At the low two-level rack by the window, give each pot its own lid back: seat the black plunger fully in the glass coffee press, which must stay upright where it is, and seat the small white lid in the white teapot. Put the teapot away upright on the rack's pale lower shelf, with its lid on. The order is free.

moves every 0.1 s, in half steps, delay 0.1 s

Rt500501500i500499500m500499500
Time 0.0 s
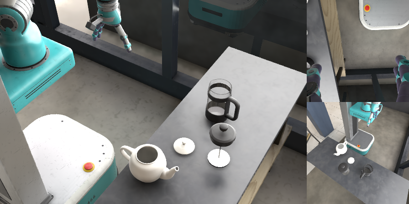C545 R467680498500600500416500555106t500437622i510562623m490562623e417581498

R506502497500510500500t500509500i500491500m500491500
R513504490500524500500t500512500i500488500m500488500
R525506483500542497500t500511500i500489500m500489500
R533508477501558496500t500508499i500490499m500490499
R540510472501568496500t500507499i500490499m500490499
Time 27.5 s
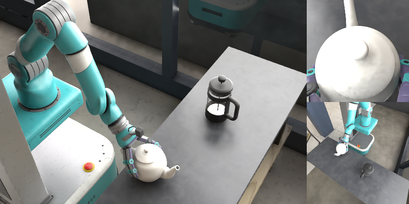C545 R493741430557572460442500418106t500437622i510561623m490559623e436641471

Rt500510504i500493503m500490503
Rt500523506i500483505m500479504
Rt500534506i500474506m500473504
Ri500474505
Rt500534505i500473504m500474503
hold
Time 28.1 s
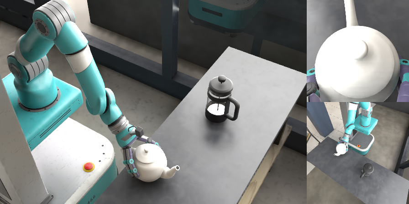C545 R493741430557572460442500418105t500439623i510559624m490557624e436641471

hold
R500472506
R499446518500498500500
R498448557500496500500
R498470592
R498490612500496500500
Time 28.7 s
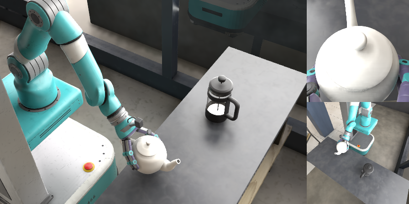C545 R493733435557572460443500418105t500439623i510559624m490557624e431636476

R497502616500492500500
R498508617500490500500
R498506617501488499500
R498506617501488499500
R498506617500486500500
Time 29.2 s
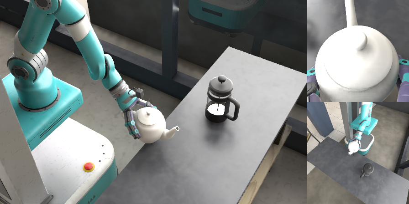C545 R492733464559572464448500414105t500439623i510559624m490557624e431633491

R498508617500484500500
R497506616501484499500
R498506617503484500500
R498508617501484501500
R498518615500484500500
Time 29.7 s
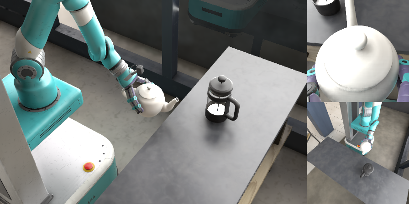C545 R492735494564572471459500409105t500439623i510559624m490557624e431633505

R498530609501486499500
R499558588503488500500
R501586562501490501500
R501606531500494500500
R499614513
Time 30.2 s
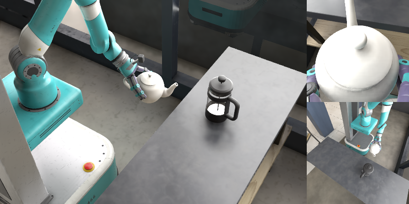C545 R492747518566572478469500405104t500439623i510558624m490557624e439642522

R499616501
R500618500
R500616500
R499616499
R500616497
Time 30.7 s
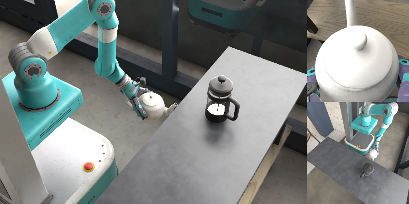C545 R492776520566572479470500405104t500439623i510558624m490557624e456670533

R504614493
R522602477
R539584460
R544554454500498500500
R537528458
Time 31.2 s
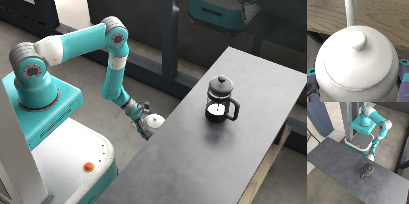C545 R496804516566572479470500405104t500439623i510558624m490557624e464697530

R524508473
hold
hold
hold
R518500481501498499500
